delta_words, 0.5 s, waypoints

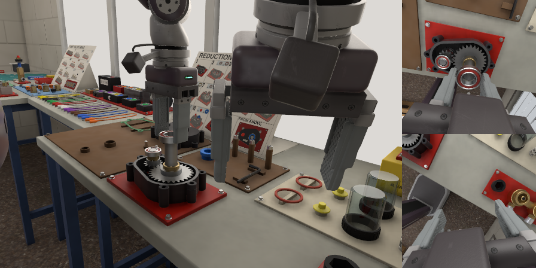R 75 111 251, 3 95 30, 99 0 -10, 94. L -52 159 512, 0 100 0, 70 0 -72, 46. Base. Camera 1168, 1 30 95, 100 -3 0

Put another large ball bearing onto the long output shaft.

R right 0 L down 12 tipaway 0 close 10 B500500500
